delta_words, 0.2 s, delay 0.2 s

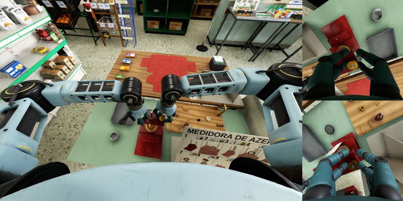R 66 479 220, 0 100 0, 82 0 -57, 16, tips 18 -16 131, 19 17 131, -19 20 132, -19 -19 132. L -64 478 206, 0 100 -1, -82 0 57, 15, tips 19 15 131, 19 -16 132, -19 -20 132, -19 19 132. Base. Camera 729, 0 84 55, 100 0 0

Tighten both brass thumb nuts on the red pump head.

R right 8 near 15 tipnear 1 cw 51 close 16t500516491i500474486m500470485r500529484 L left 8 down 1 away 14 cw 51 close 15t500487495i500520492m500521491r500479491 B500500500
